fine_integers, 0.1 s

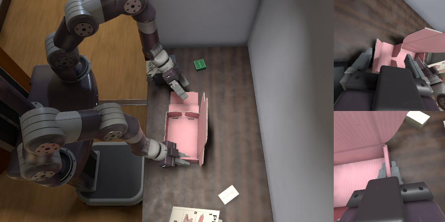R 476 -107 30, 73 -8 -67, -7 -100 4, 14. L 478 183 107, 56 -42 -72, -6 -88 47, 94. Base. Camera 468 -394 1119, -6 43 -90, 100 1 -6
47559,-10651,2991,28120,-784,12380,1379,47777,18325,10737,25282,1199,7893,9400,0,0,0

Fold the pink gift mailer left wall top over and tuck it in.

47550,-10740,2010,27585,-673,12881,539,47736,17724,8260,25347,1153,7805,9400,18,-11,1
